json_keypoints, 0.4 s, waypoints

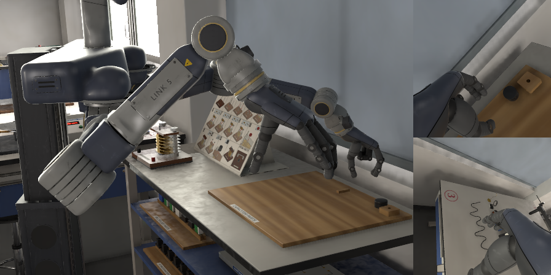R 401 -491 359, 0 0 -100, 97 -26 0, 96, tips 15 -12 123, 21 106 124, 4 106 125, -13 107 122, -28 104 102. L 716 263 103, -1 -1 -100, -99 -13 1, 45, tips 15 -17 124, 24 -76 125, 6 -77 125, -10 -40 66, -22 -39 60. Base. Camera 266 -1450 651, 0 97 -24, 100 -2 -5
{"right": {"points": [401.5, -491.0, 479.1, 345.3, -476.4, 359.1, 457.3, -506.3, 359.1], "thumb": [15.0, -12.1, 123.1], "index": [21.1, 105.7, 124.2], "middle": [4.0, 106.3, 125.3], "ring": [-12.5, 106.7, 121.6], "little": [-28.1, 104.4, 102.2]}, "left": {"points": [717.2, 264.5, 222.6, 684.4, 259.1, 102.8, 748.6, 267.6, 102.4], "thumb": [15.1, -17.0, 124.3], "index": [24.0, -76.4, 125.4], "middle": [6.1, -76.9, 125.5], "ring": [-9.8, -40.4, 65.9], "little": [-21.6, -38.8, 59.9]}, "base": [0.0, 0.0, 0.000]}

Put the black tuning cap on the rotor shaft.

{"right": {"points": [401.1, -491.4, 479.0, 344.9, -476.8, 359.1, 457.0, -506.7, 359.0], "thumb": [14.9, -12.0, 123.1]}, "left": {"points": [750.2, 232.5, 184.2, 718.5, 224.6, 64.3, 781.3, 241.9, 64.2], "thumb": [15.2, -16.4, 124.3], "index": [23.2, -76.6, 125.3], "ring": [-9.9, -40.5, 65.9], "little": [-21.4, -38.8, 59.9]}, "base": [-0.1, 0.2, 0.000]}
